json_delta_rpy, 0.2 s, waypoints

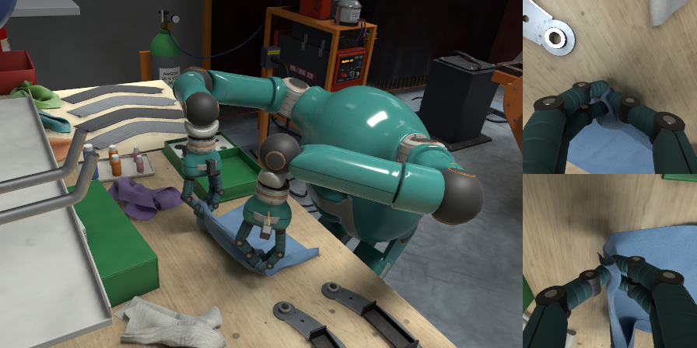R 547 -7 70, 4 10 -99, -100 0 -4, 0, tips 0 -6 144, 12 7 146, -12 8 146. L 548 202 71, 11 -1 -99, 70 -70 9, 0, tips 0 5 143, 12 -9 146, -12 -7 145. Base. Camera 978 697 654, -56 -66 -51, -79 61 7

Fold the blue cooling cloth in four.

{"right": {"position": {"x": 36.0, "y": -2.6, "z": -30.0}, "rotation": {"roll": 2.2, "pitch": -1.7, "yaw": -0.3}, "thumb": {"thumb_x": 0.0, "thumb_y": 8.1, "thumb_z": -4.0}, "index": {"index_x": 0.0, "index_y": -6.7, "index_z": -2.8}, "middle": {"middle_x": 0.0, "middle_y": -7.6, "middle_z": -3.3}}, "left": {"position": {"x": 42.1, "y": 5.3, "z": -30.0}, "rotation": {"roll": -0.1, "pitch": -1.6, "yaw": 0.0}, "grip": 0.01, "thumb": {"thumb_x": 0.0, "thumb_y": -7.6, "thumb_z": -3.6}, "index": {"index_x": 0.0, "index_y": 8.2, "index_z": -3.5}, "middle": {"middle_x": 0.0, "middle_y": 3.7, "middle_z": -1.5}}, "base": {"forward": 0.0, "left": 0.1, "turn_left": 0.0}}
